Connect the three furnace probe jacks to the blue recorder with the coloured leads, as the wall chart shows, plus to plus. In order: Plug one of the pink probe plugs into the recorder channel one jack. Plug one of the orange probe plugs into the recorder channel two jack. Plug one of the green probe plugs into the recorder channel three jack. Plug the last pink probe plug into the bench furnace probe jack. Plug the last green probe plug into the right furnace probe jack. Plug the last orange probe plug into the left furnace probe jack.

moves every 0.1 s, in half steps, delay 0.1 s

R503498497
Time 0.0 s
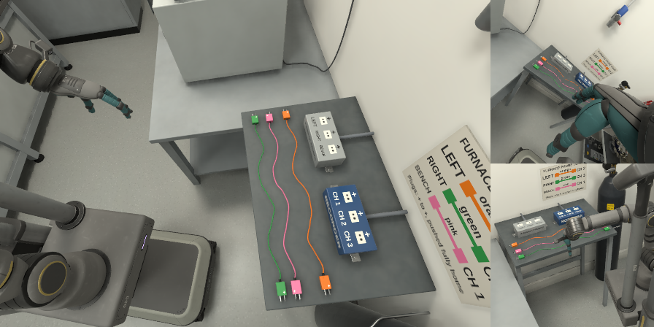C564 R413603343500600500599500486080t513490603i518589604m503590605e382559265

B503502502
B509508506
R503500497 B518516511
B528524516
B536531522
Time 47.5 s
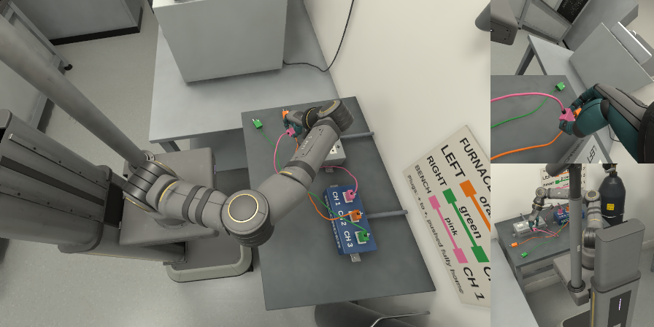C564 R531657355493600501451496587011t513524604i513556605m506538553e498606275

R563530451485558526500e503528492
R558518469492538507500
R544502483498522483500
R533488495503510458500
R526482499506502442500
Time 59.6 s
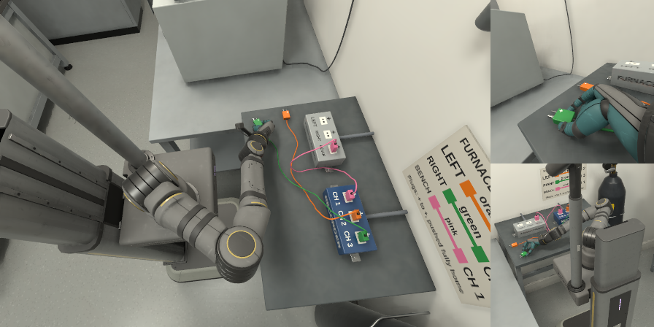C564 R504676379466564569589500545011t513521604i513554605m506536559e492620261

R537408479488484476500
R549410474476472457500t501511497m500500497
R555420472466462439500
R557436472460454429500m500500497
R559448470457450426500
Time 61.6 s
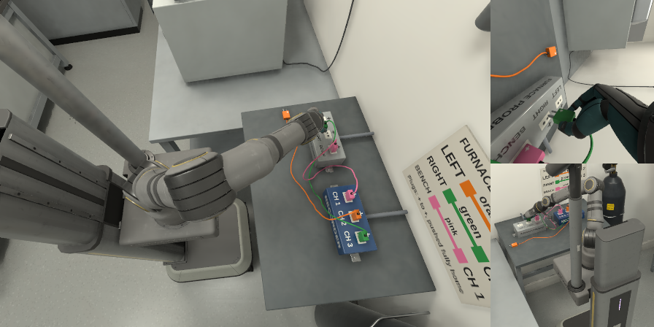C564 R556654359564577504491501600011t513522604i513554605m506537553e483577282

hold
hold
R513500500499498498500
R524502498499494498500
R531508497
R527512495500494500500
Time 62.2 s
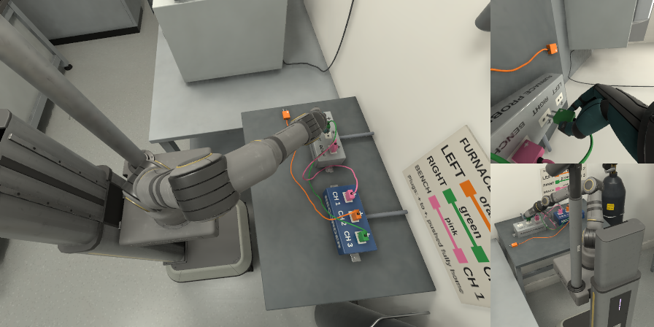C564 R559654359564576505490502599011t513522604i513554605m506537553e485579281

R519514497
R509514498
R504514499
R502514499
R502512499
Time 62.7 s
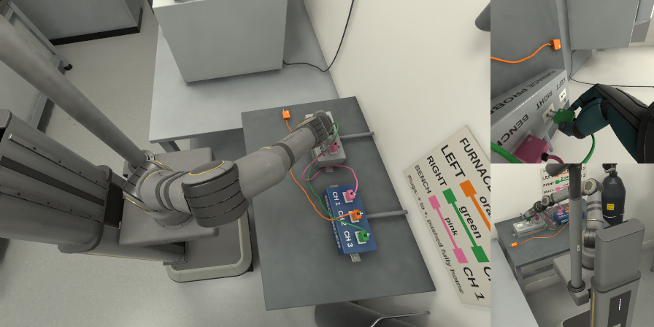C564 R561657359564576506488502599011t513522604i513554605m506537553e487582281

R500512500
R499508498
hold
hold
hold
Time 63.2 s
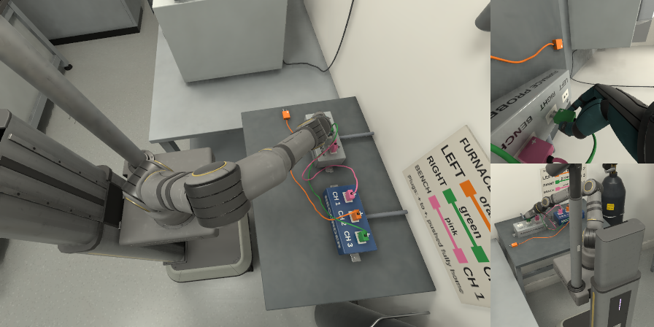C564 R561659359564576506488502599011t513522604i513554605m506537553e488583281

R502506499t501514496i503484495
R502508496503500500500t502526490i505474488m500500501
R502514496t505537483i508464479
R502518496506500500500t505536482i508464478m499500500
R502522496t505536482i508464478
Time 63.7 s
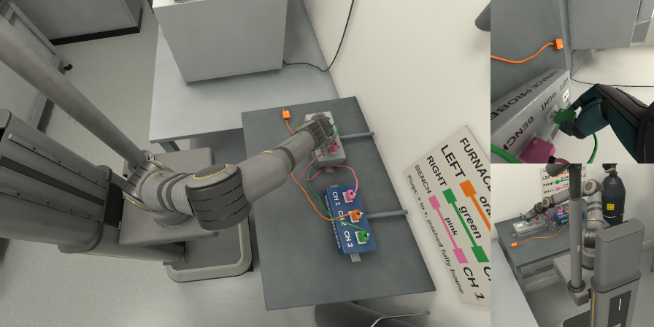C564 R561659358565576507488501599010t512523604i513554605m506537554e488584280

R502520496504500502500t505536482
R500522497m500500499
R500524497503500503500
hold
hold
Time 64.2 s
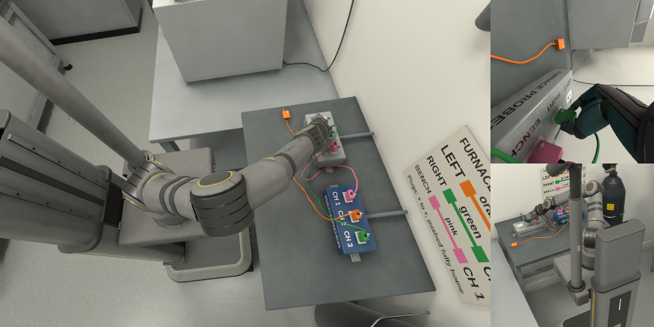C564 R561662358565576509488498599009t511524604i513554605m505537553e490586278

R502508499496500501500
R503502500493500501500
R503498500
R502494499493498501500
hold
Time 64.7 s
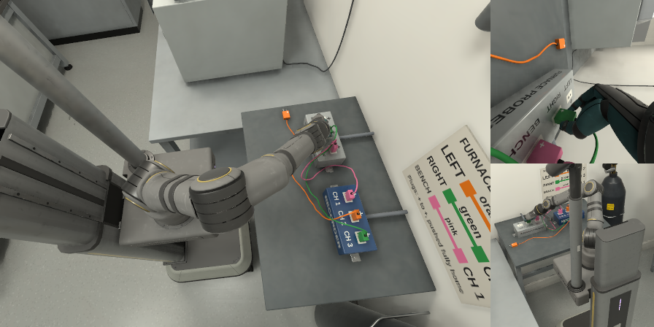C564 R561661358564576507488501599009t512523604i513554605m505537553e489585280

hold
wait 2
R502500499t503520493i504479492
R502504499t499500500i500499500
Rt499499500i499501500
R496500498t499499500i499501500
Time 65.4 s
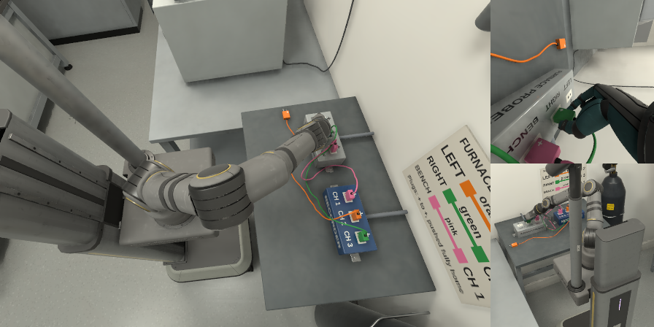C564 R561661358564576507488502599012t513522604i514555606m505537553e489585280

R487480500t500498500i500501500
R473458502500502500500t500498500i500502500
R452436512505506506500t500492500i499508499m500499504
R437428522513516515500t500486499i499513499m500499506
R437438531525528532500t500487500i500512500m500499506
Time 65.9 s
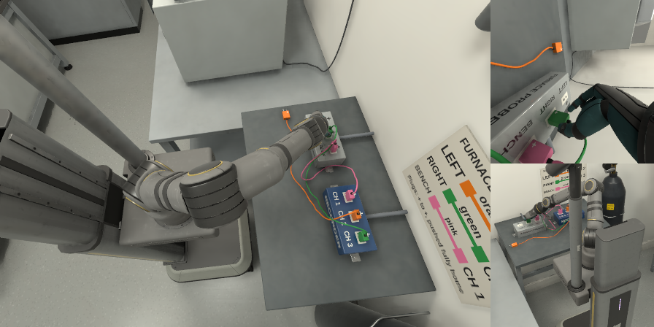C564 R558657359564576506489501599017t513518604i513559606m505537554e486580280

R445456534536542545500t500493500m500500505
R456474532545552556500m500500504
R464486531552558561500
R468494530553560562500
R469502529553560562500
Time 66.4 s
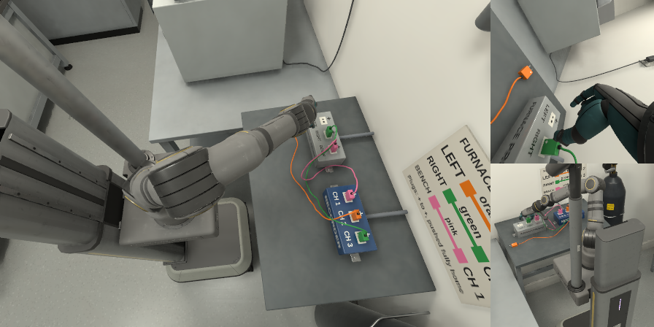C564 R546648365543590511518479596034t512507604i513571606m505536562e479573282

R471508528553560562500
R472514526553558562500
R474520528553558562500e529540470
R475524526552560561500e538554462
R474530525552560561500e546572458
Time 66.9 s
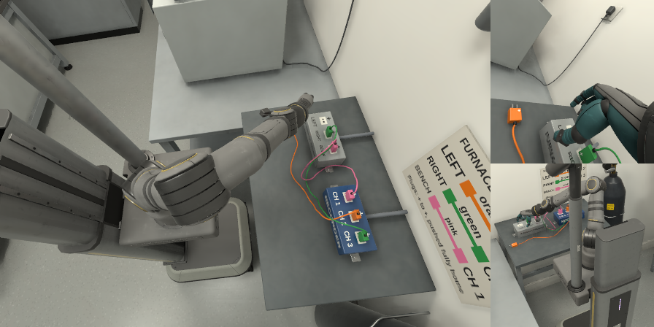C564 R539651372510592538569467564034t512507604i513571606m505536562e483578278

R476534524552560561500e550588454
R477542522552558561500e553608454
R477548522551556559500e553624460
R477562522544548552500e551634470
R478574524535540541500e545638485
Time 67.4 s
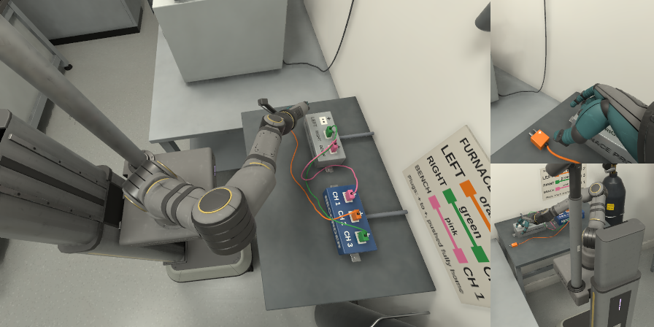C564 R534658378496574567597487521034t512507604i513571606m505536562e493598270

R483576520522526526500
R489570512
R494548505
hold
hold
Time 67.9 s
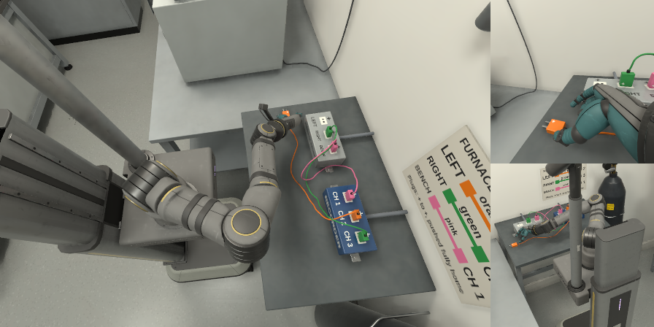C564 R531670382496564576600500506034t512507604i513571606m505536562e497614270

hold
hold
R502510511500494500500t500504500i500499500
R502522524500490500500t500506500i500496500
R503534531501488502500t500506500
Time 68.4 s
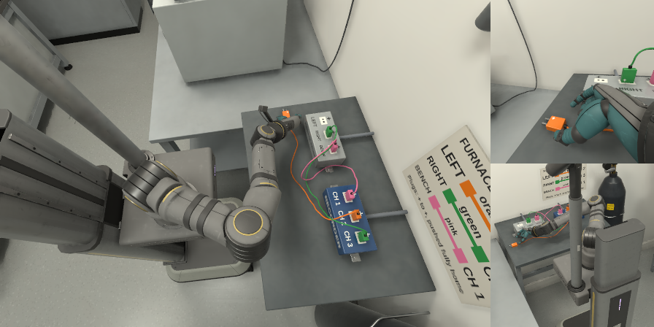C564 R531672383494564576600499508031t513510604i513570606m505536562e498616271

R502538533501490502500t500505500i500496500
R501532523t500504500i500495500
R500524516t500504500i500495500
Rt500504500i500494500
Rt500504500i500494500
